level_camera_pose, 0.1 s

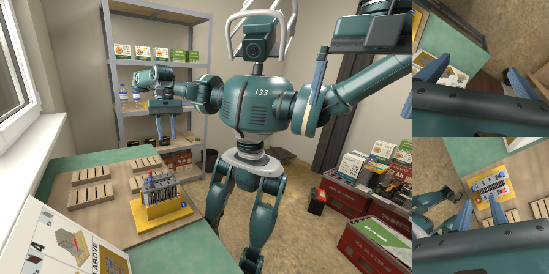R -120 226 576, 13 92 -37, -94 -1 -34, 32. L 245 45 295, 0 100 0, 80 0 -59, 110. Base. Camera 1350, 2 36 93, 100 -5 0
R470556394513592463406499466032 L561511324500600500580500441110 B500500500

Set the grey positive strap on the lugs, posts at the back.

R471556394513592463406499465032
